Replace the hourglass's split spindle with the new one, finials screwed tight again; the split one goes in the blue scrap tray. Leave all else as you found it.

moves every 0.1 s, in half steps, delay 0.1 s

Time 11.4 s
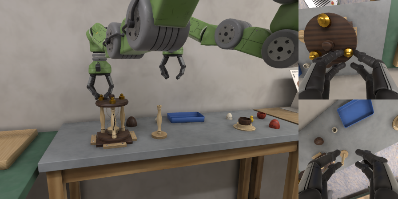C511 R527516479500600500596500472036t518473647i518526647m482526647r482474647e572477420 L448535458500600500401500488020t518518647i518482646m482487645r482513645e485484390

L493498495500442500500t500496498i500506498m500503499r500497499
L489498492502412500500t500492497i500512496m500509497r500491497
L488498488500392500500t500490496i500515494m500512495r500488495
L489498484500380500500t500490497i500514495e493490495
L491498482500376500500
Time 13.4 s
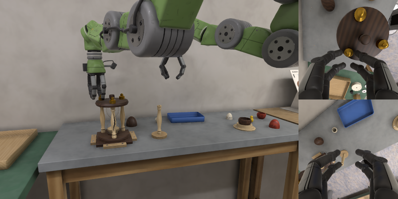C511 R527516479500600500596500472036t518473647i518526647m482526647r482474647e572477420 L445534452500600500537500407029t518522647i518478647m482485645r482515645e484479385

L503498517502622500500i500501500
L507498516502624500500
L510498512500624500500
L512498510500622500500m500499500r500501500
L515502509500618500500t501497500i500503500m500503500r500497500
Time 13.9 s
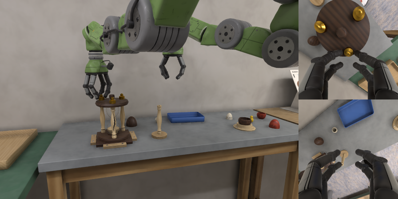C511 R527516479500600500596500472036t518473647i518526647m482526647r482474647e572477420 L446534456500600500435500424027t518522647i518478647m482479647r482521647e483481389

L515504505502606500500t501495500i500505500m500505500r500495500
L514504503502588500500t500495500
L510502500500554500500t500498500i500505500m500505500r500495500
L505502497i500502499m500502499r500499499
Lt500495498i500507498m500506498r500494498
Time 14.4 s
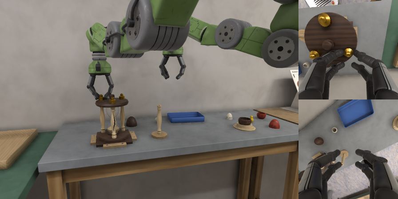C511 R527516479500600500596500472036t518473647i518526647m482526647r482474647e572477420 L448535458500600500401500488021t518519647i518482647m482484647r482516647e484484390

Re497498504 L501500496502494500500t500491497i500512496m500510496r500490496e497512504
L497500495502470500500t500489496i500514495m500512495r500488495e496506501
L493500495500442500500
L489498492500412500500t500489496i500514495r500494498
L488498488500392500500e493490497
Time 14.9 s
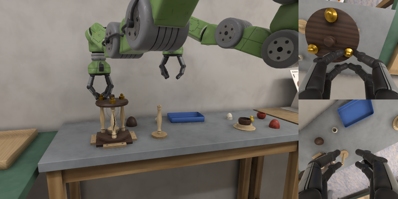C511 R527516479500600500596500472036t518473647i518526647m482526647r482474647e572477420 L447535458500600500408500461018t518517646i518483646m482494643r482507643e484484390

L489498484500380500500r500496499
L491498482500378500500
L496498479500376500500
L500498478500376500500
L504498480500378500500
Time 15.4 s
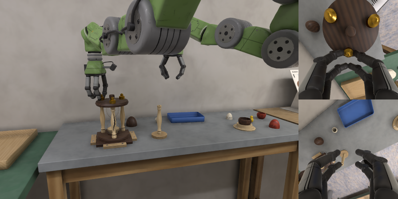C511 R527516479500600500596500472036t518473647i518526647m482526647r482474647e572477420 L444535454500600500490500401018t518517646i518483646m482494643r482506643e483482387

L508498481500384500500e504494491
L509498483500394500500
L510500488500410500500t500492497i500511496m500503499r500497499
L508500491500446500500t500497499i500504499m500501500r500499500
L505498497500480500500t500501500i500499500m500499500r500501500
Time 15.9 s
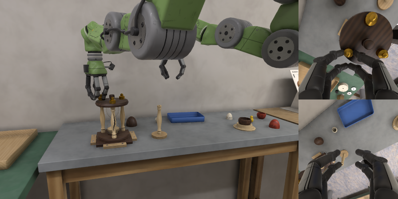C511 R527516479500600500596500472036t518473647i518526647m482526647r482474647e572477420 L446535450500600500573500432018t518517646i518483646m482493643r482506643e485480383

L502496498t500502500i500499500m500499500r500501500
L500494500500504500500t500502500i500499500m500498500r500502500
L498492502500528500500t500502500i500498500m500497500r500503500
L495492503500558500500t500504500i500497500m500496500r500504500
L495494507500588500500t500503500i500498500
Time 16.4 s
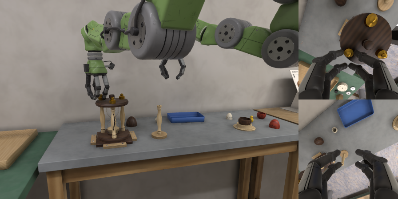C511 R527516479500600500596500472036t518473647i518526647m482526647r482474647e572477420 L446534451500600500566500425024t518520647i518480647m482491643r482509643e485479384

L496498511500608500500t500501500m500493502r500508502
L497498516500620500500i500499500m500492503r500509503
Re497498504 L501498516500624500500m500492503r500509503e492514521
L505498515500624500500m500494502
L510498514502624500500
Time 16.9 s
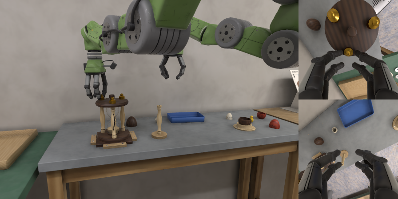C511 R527516479500600500596500472036t518473647i518526647m482526647r482474647e572477420 L445534454500600500473500404028t518522647i518478647m482481646r482519646e483481388

L514498513502622500500r500502500
L517502509500616500500t500497500i500503500m500503500r500497500
L515504505500604500500t500495500i500506500m500505500r500495500
L514504503502588500500t500495500
L510502500502554500500t500495500i500506500m500505500r500495500
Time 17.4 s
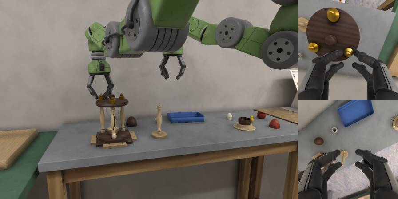C511 R527516479500600500596500472036t518473647i518526647m482526647r482474647e572476420 L448534458500600500404500472022t518519647i518481647m482482647r482518647e484484390

L505502497500522500500t500498499i500503499m500502499r500498499
Lt500494498i500508497m500506498r500494498
Lt500491496i500513494m500510495r500489495
Lt500489496i500515494m500511495r500488495
Lt500489496i500515494m500509496
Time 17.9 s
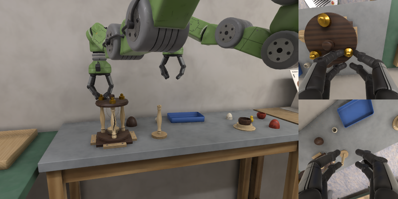C511 R527516479500600500596500472036t518473647i518526647m482526647r482474647e572477420 L448535458500600500401500488018t518518646i518483646m482491644r482509644e484485390

L501498496500494500500m500505499
L497498495500470500500r500496499
L493498495500442500500
L490498490500414500500
L488498488500392500500e493490495
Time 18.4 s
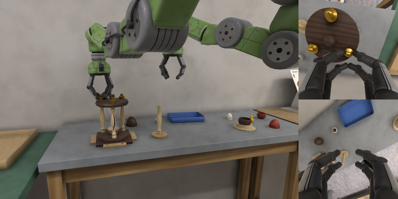C511 R527516479500600500596500472036t518473647i518526647m482526647r482474647e572477420 L447535458500600500408500461018t518517646i518483646m482494643r482506643e484484390

L489498484500382500500e495494493
Re495508507 L492498480500376500500
L496498479500376500500
L500498480500376500500
L504498480500378500500
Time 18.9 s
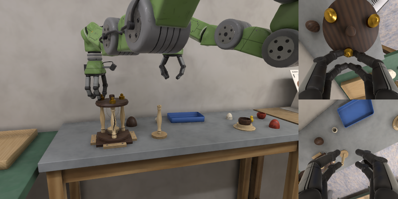C511 R527516479500600500596500472036t518473647i518526647m482526647r482474647e572477420 L444535454500600500490500401018t518517646i518483646m482494643r482506643e483482387

L508498481500384500500
L509498483500394500500
L510498488500410500500t500492497i500511496m500503498r500497498e505496493
L508498491500446500500t500497499i500504499m500501499r500499499
L505498497500480500500t500501500i500499500m500499500r500501500
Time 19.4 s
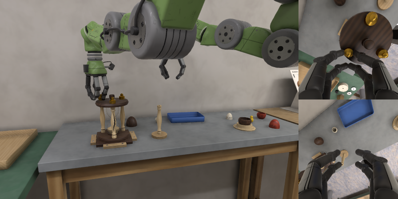C511 R527516479500600500596500472036t518473647i518526647m482526647r482474647e572478420 L446535450500600500573500432018t518517646i518483646m482494643r482506643e485480383

L502496498t500501500i500499500m500499500r500501500
L502494498500504500500t500502500i500498500m500498501r500502501
L498494502500530500500t500502500i500498500m500497501r500503501
L495494503500560500500t500504499i500496499m500496500r500504500
L494494509500588500500t500503500i500497500m500494501r500506501
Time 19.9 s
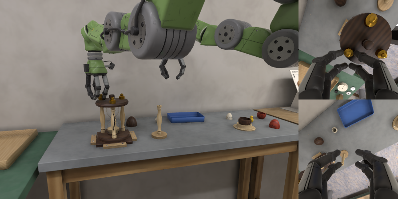C511 R527516479500600500596500472036t518473647i518526647m482526647r482474647e572478420 L446534450500600500566500425024t518520647i518480647m482491644r482509644e485479384

L495496513500606500500t501501500i500499500m500491502r500509502
L497498516500618500500m500491502r500509502
L501498515500624500500m500493502r500507502
L505498515502624500500m500495501r500505501
L510498514502624500500i500499500
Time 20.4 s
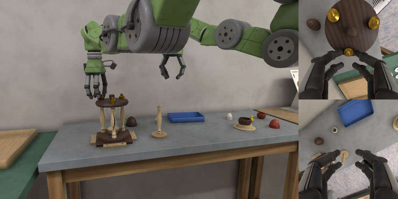C511 R527516479500600500596500472036t518473647i518526647m482526647r482474647e572478420 L445534455500600500473500404027t519522647i518479646m482481646r482520646e483480388

L514500511500622500500
L517500509500618500500t500497500i500502500m500502500r500498500
L515504505502604500500t500495500i500505500m500504500r500496500
L514504503502588500500
L510504500500554500500t500498500i500505500m500504500r500496500
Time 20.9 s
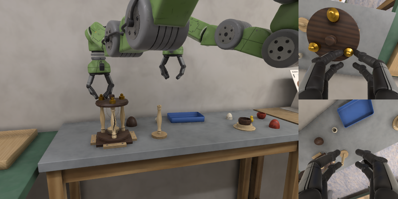C511 R527516479500600500596500472036t518473647i518526647m482526647r482474647e572478420 L448534458500600500404500472022t519519647i518481647m482481646r482519646e484483390

Lt500501500i500499500m500504500r500496500e501512504
Li500499500m500504500r500496500
L501498496500496500500t500497499i500503499m500501500r500499500
L497498495500472500500t500493498i500509497m500505498r500495498
L491498492500440500500t500490497i500514495m500510496r500490496
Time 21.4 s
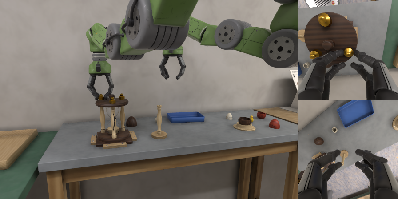C511 R527516479500600500596500472036t518473647i518526647m482526647r482474647e572478420 L448535458501600500401500485021t519519647i518482647m482485646r482515646e484485391

L488498490500410500500t500489496i500515494m500511495r500489495e492494499
L488498488500392500500t500489496i500516494m500509496r500491496
L489498484500382500500m500505498r500495498
L492498480500378500500i500515495
L496498479500376502500
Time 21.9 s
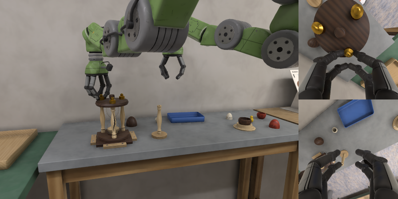C511 R527516479500600500596500472036t518473647i518526647m482526647r482474647e572478420 L445535456501600500448500414018t518517646i518483646m482494643r482506643e483483389

L500498478500376500500
L504498478500378500500
L508498481500384500500e504494489
L509498483500394500500
L510498488500410500500t500492497i500512496m500503499r500497499
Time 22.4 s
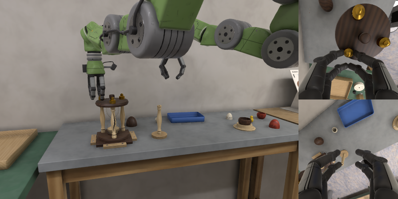C511 R527516479500600500596500472036t518473647i518526647m482526647r482474647e572478420 L445535451500600500550500413018t518517646i518483646m482494643r482506643e484481385

L508498491500446500500t500497499i500504499m500501500r500499500
L505498497500480500500t500501500i500499500m500499500r500501500
L502496498t500501500i500499500m500499500r500501500
L502494498500504500500t500502500i500498500m500498500r500502500
L500492502500530500500t500502500i500498500m500497500r500503500
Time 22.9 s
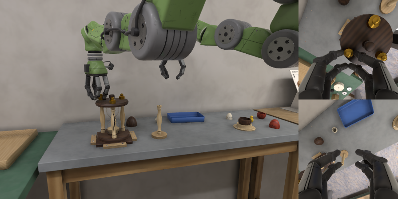C511 R527516479500600500596500472036t518473647i518526647m482526647r482474647e572478420 L446534450500600500575500434022t518519647i518481647m482492643r482508643e485480383

L495492505500560500500t500503500i500497500m500496500r500504500
L494494509500588500500m500493501r500507501
L494498511500606500500t500501500m500491502r500509502
L497498514500618500500m500491503r500509503
L501498516500622500500m500493502r500507502
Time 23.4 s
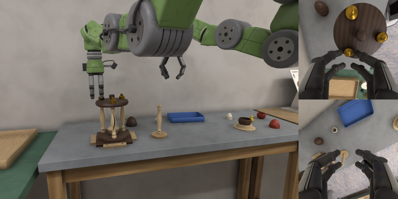C511 R527516479500600500596500472036t518473647i518526647m482526647r482474647e572478420 L445534453500600500517500401028t518522647i518478647m482484644r482516644e484480386

L507498516500624500500
L510498514502624500500r500502501
L514500511502622500500
L515500509500618500500t500497500i500504500m500502501r500498501
L515504505500606500500t500494500i500506500m500504501r500495500
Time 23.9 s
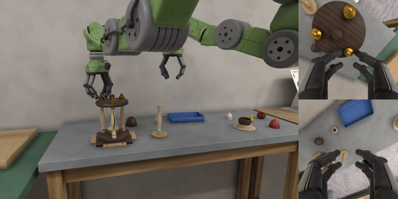C511 R527516479500600500596500472036t518473647i518526647m482526647r482474647e572478420 L446534457500600500420500440028t518522647i518478647m482479646r482521647e483482389

L514504503500588500500r500495500
L510504500502554500500t500495500i500506500m500505500r500494500
Lt500498499i500503499m500502499r500498499
Lt500494498i500508497m500507498r500494498
Lt500491496i500513494m500511495r500490495
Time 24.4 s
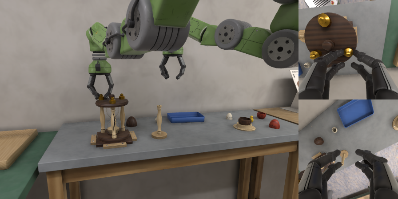C511 R527516479500600500596500472036t518473647i518526647m482526647r482474647e572478420 L448534458500600500401500488020t518518647i518482647m482484646r482515646e485485390

Lt500489496i500516494m500512495r500488495
Li500515494
Lt500489496i500515494m500505498
Lr500496499
L499500496500484500500
L495500495500458500500
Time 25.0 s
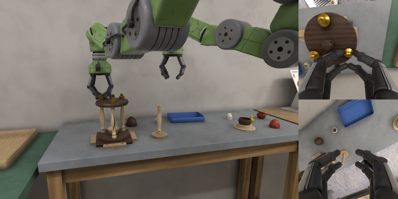C511 R527516479500600500596500472036t518473647i518526647m482526647r482474647e572478420 L448535458500600500401500488018t519517647i518483646m482493643r482506643e485485390

Re497498504 L491498492500426500500e491500502
L488498490500400500500e492498500
L488498486500386500500e492494499
L489498482500380500500
L494498480500376500500
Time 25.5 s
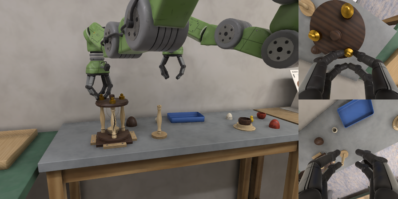C511 R527516479500600500596500472036t518473647i518526647m482526647r482474647e572477420 L446535456500600500431500428018t518517647i518484646m482493643r482506643e483484389

L498498479500376500500
L502498478500378500500
L506498479500380500500
L508498481500388500500
L511498486500400500500
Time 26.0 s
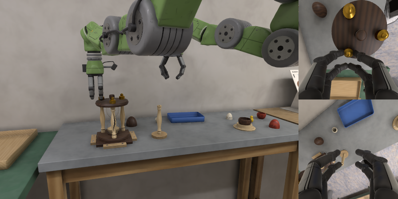C511 R527516479500600500596500472036t518473647i518526647m482526647r482474647e572477420 L445535452500600500532500405018t518517647i518483646m482493643r482506643e484481385

L510498490500428500500t500494498i500508498m500502499r500498499
L505498495500464500500t500499500i500501500m500501500r500499500
L502498498t500501500i500499500m500499500r500501500
L502496498t500502500i500499500m500498500r500502500
L500494500500516500500t500502500i500498500m500497500r500503500e495502505
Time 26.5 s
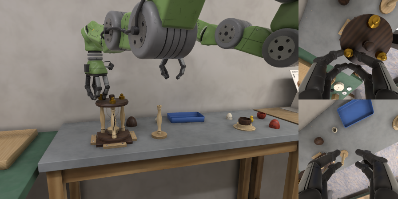C511 R527516479500600500596500472036t518473647i518526647m482526647r482474647e572477420 L446534450500600500576500435020t518518647i518482647m482493643r482507643e485479383

L497492504500544500500t500503500i500497500m500497500r500503500
L495494507500574500500t500503499i500496499m500496500r500504500
L494494511500598500500i500498499m500493501r500508501
L496498511500614500500t500501500i500499500m500492503r500509503
L499498514500622500500m500492503r500509503
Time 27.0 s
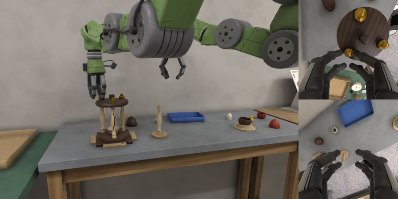C511 R527516479500600500596500472036t518473647i518526647m482526647r482474647e572477420 L445534452500600500538500407028t518522646i518478646m482488643r482512643e484480385

L503498515500624500500t500499500m500494502r500506502
L507498516502624500500m500496501r500504501
L512498514502624500500
L514500511500620500500
L515502507500612500500t500496500i500505500m500504500r500496500
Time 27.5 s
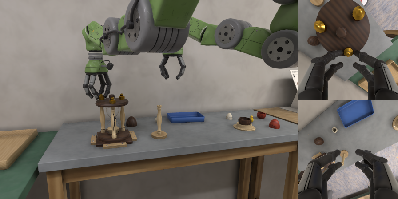C511 R527516479500600500596500472036t518473647i518526647m482526647r482474647e572477420 L446534456500600500435500424027t518522646i518478647m482479646r482521646e483482389

L516506503500598500500
L512504500502572500500t500496500i500505500r500495500
L506500499502536500500t500501500i500501500m500504500r500495500
L503500496m500504500r500495500
Lm500504500
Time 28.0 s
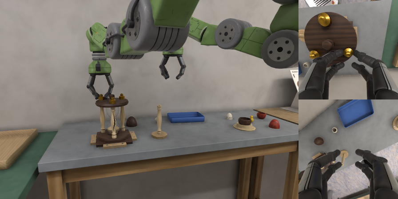C511 R527516479500600500596500472036t518473647i518526647m482526647r482474647e572477420 L448535458500600500401500488021t518519646i518481647m482483646r482516646e484485390

L499500496500484500500t500496499i500507498m500503499r500496499
L495498495500456500500t500491498i500512496m500507497r500492497
L491498492500426500500t500489497i500516494m500511495r500489495
L488498490500400500500
L487498485500386500500t500489496i500516494m500507497r500494497
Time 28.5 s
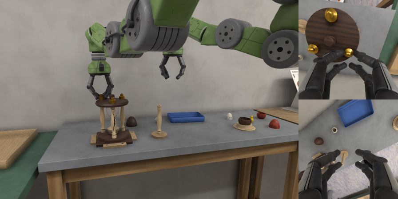C511 R527516479500600500596500472036t518473647i518526647m482526647r482474647e572477420 L447535458500600500408500461019t518518646i518483647m482491644r482507644e484483390

L489498482500378500500m500505498
L494498480500376500500
L498498479500376500500
L502498478500378500500
L506498479500380500500
